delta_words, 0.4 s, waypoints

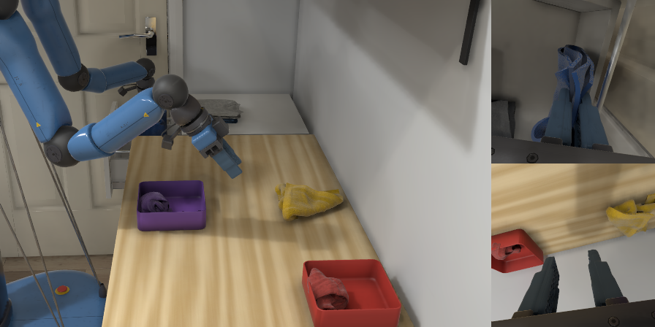R -6 597 1241, 62 78 7, -4 -5 100, 37. L -348 859 2212, -4 94 33, -10 -34 94, 11. Base. Camera 1590, 1 43 90, 100 -3 0

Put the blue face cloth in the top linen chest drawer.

R right 0 L down 32 away 5 tipaway 2 close 5 B500500500
